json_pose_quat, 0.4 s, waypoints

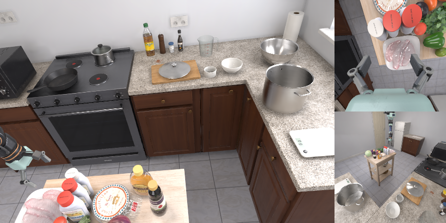R 412 356 245, 22 3 -97, -15 -99 -6, 96. Base. Camera 969 -143 950, -6 74 -67, 99 -2 -11
{"arm": {"position": [0.412, 0.356, 0.245], "rotation": [0.022, -0.991, 0.076, -0.111], "gripper": 0.096}, "base": [0.000, 0.000, 0.000]}

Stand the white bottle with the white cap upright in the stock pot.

{"arm": {"position": [0.453, 0.340, 0.238], "rotation": [0.037, -0.968, -0.136, -0.206]}}
